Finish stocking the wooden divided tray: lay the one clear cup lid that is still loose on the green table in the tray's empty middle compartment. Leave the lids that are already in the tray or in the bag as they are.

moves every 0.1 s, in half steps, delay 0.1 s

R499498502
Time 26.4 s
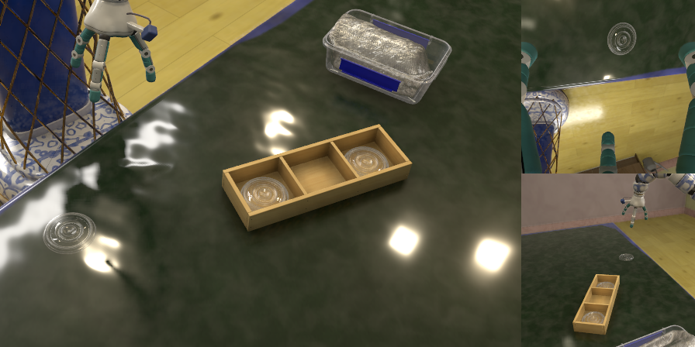C547 R446699492489596473409480463142t500418647i571541647m429541647e435651572

R501502503
R501510503e501512498
R501524504
R499540504e500540500
R499552504e498554499
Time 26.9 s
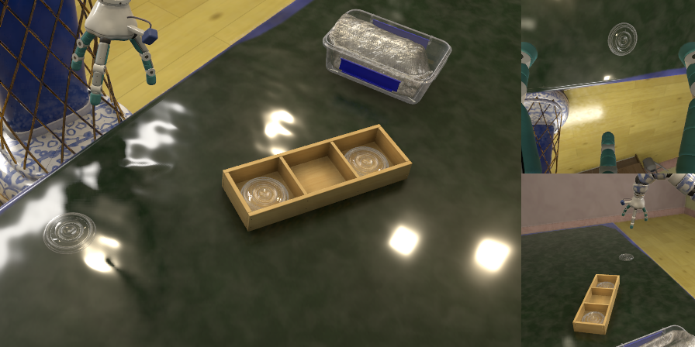C547 R446701492489596473409480463142t500418647i571541647m429541647e435652572

R499564502e498566499
R499566502e501566498
R499560502e501560498
R499556502e501558498
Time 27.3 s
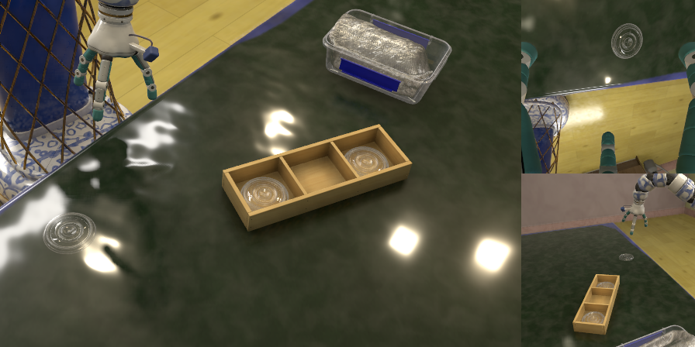C547 R446711492489596473409480463142t500418647i571541647m429541647e435661572

R499554504e501558498
R499552504e503556499
R499550502e501552498
R499554502e501556498
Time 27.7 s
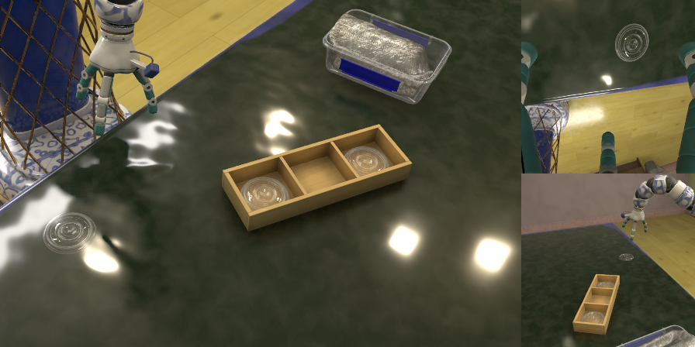C547 R446720493489596473409480463142t500418647i571541647m429541647e435670572

R499558502e501560498
R499560502e501564498
R499562502e500564500
R499560502e501562498
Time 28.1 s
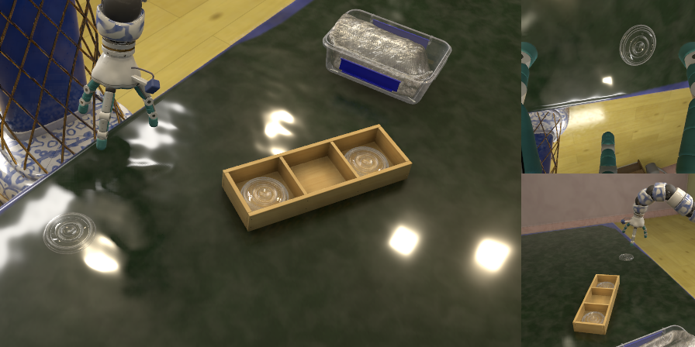C547 R446729492489596473409480463142t500418647i571541647m429541647e435679572

R501558504e502562501
R501552504e503560499
R501544504e503554497
R499530502e503536497
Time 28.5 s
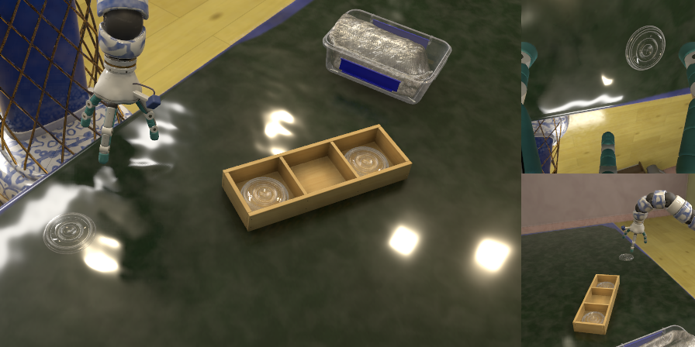C547 R446738493489596473409480463142t500418647i571541647m429541647e435689572

hold
hold
hold
hold
R499502497500504500500t500510500i492495500m508495500
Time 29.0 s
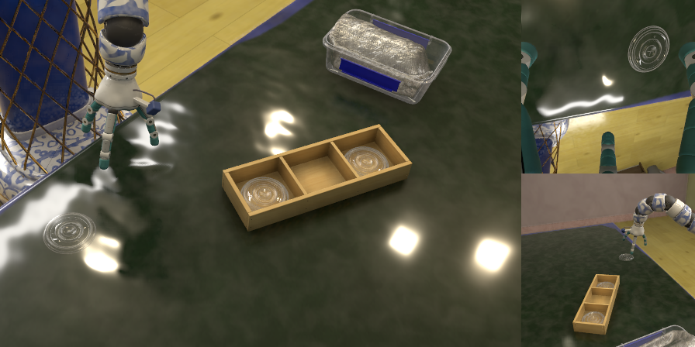C547 R446741493489596473409480463142t500418647i571541647m429541647e435693571

R496506492499510502500t500508503i490494504m510494504
R492514485497520503500t500502500i497499500m503499500
R489522475495528503500t500501499i498499499m502499499
R484528465490538499500t500500498i501501498m499501498
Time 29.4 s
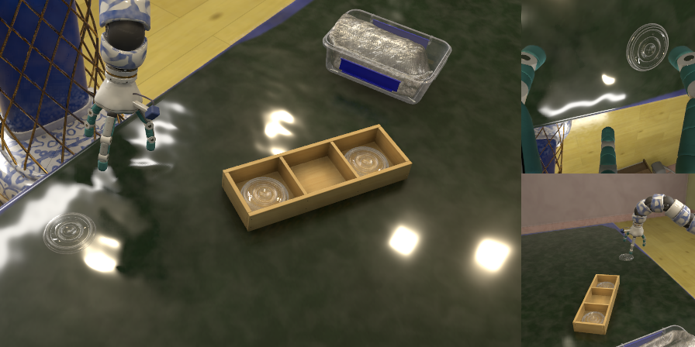C547 R446742491487595473407478469133t500424648i564537649m436537649e436694570

R480532460487544496500t500502499i499499499m501499499
R477532455484546493500t500504501i495497501m505497501
R477530455481546487500t500517503i478487503m522487503
R474528451480544485500t500505501i495497501m505497501
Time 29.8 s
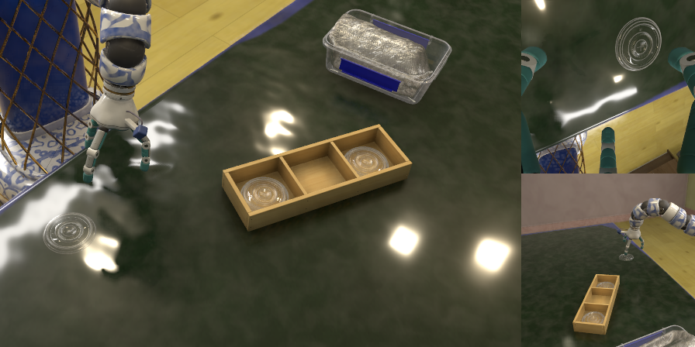C547 R443748484482594471403479492125t500428647i561535648m439535648e436697566

R474526451478542482500t500512501i485492501m515492501
R476524458483536482500t500492498i512507497m488507497
R480522466485530480500t500492498
R481518468487526481500
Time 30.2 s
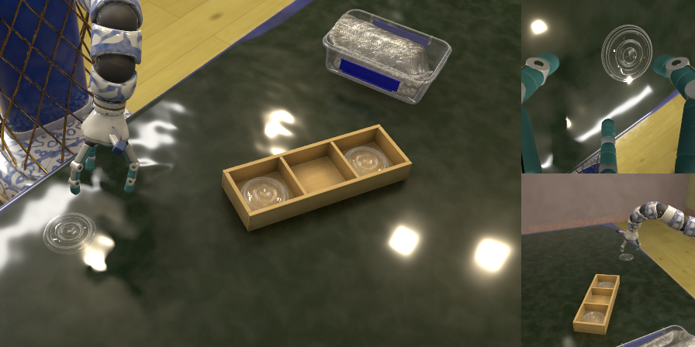C547 R439752476483592465402488516109t500435648i553531649m447531649e433700564

R482516473491522482500
R485510476493516483500
R489508482495512484500e441588455
R490508486495508484500e426604449
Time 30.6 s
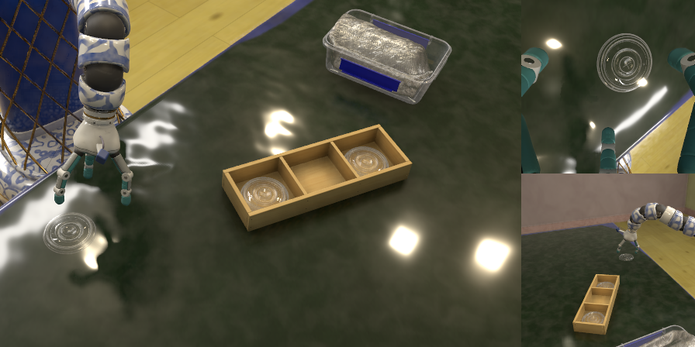C547 R436754472488592463404498528127t500428647i562536647m438536647e429701562

R491510489497506482500e421596440
R492512491497506482500e414586440
R492516491501504479500e403574437
R489520488503504472500e380566429
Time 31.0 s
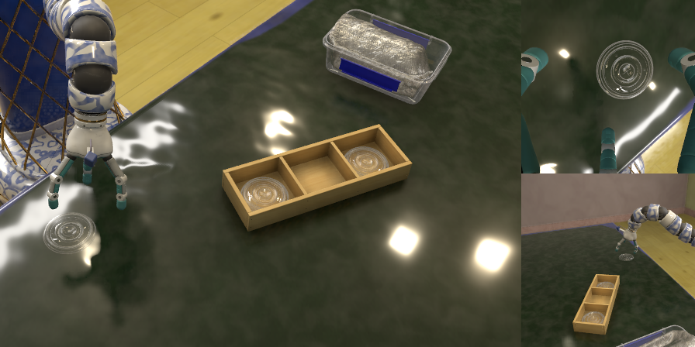C547 R435755469494592461406507532128t500428647i562536647m438536647e420714555

R484524484505504464500e365556424
R482520479507504458500e352548424
R480522479511504453500e353540429
R479522481516502451500e361532436
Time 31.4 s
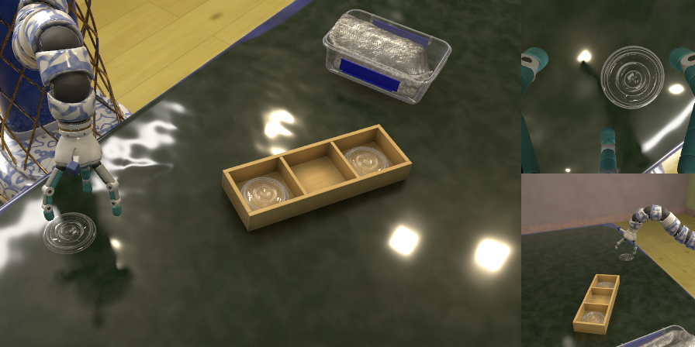C547 R433759466509592462409523535128t500428647i562536647m438536647e401723545

R481520481518502451500e372532441
R483514480517502453500e389530447
R485510482516502459500e407530451
R490508486515502467500e427528459
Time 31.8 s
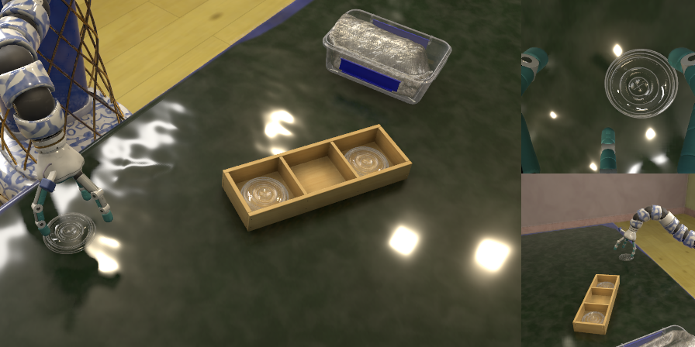C547 R431762463531590470418541539128t500428647i562536647m438536647e381728535

R490506491513500475500e444524467
R494502494507500484500
hold
hold
